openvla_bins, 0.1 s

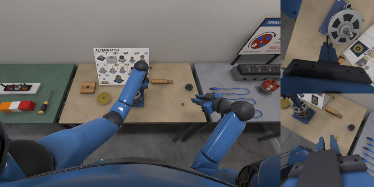R 296 28 671, -33 -15 93, 79 -59 18, 20. L 8 -20 864, 1 53 85, -40 -77 49, 4. Base. Camera 888, 0 -54 -84

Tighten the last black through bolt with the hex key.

128 128 128 128 128 128 55 128 125 124 128 128 128 0 128 128 128
